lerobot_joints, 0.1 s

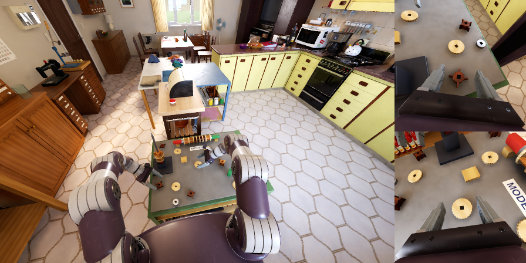R joints 13 63 37 52 -116 -53 -144, 530 -129 59, 12 71 -70, 98 -17 0, 74. L joints 15 60 42 48 -145 -69 -155, 430 162 69, -32 -64 -69, -90 44 0, 71. Torso joints 763. Base. Camera 24 -16 881, 69 -14 -71, -19 -98 0
{"right_j1.pos": 12.6, "right_j2.pos": 62.8, "right_j3.pos": 36.7, "right_j4.pos": 52.4, "right_j5.pos": -116.3, "right_j6.pos": -53.2, "right_j7.pos": -144.2, "right_grip.pos": 79, "left_j1.pos": 14.8, "left_j2.pos": 59.7, "left_j3.pos": 41.9, "left_j4.pos": 47.6, "left_j5.pos": -144.6, "left_j6.pos": -69.2, "left_j7.pos": -155.5, "left_grip.pos": 75, "t1.pos": 762.5, "forward.pos": 0.0, "left.pos": 0.0, "turn_left.pos": 0.0}

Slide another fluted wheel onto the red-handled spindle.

{"right_j1.pos": 12.3, "right_j2.pos": 63.9, "right_j3.pos": 36.5, "right_j4.pos": 51.6, "right_j5.pos": -116.0, "right_j6.pos": -53.0, "right_j7.pos": -144.2, "right_grip.pos": 79, "left_j1.pos": 14.8, "left_j2.pos": 59.7, "left_j3.pos": 41.9, "left_j4.pos": 47.6, "left_j5.pos": -144.6, "left_j6.pos": -69.2, "left_j7.pos": -155.4, "left_grip.pos": 75, "t1.pos": 762.5, "forward.pos": 0.1, "left.pos": -0.1, "turn_left.pos": 0.0}
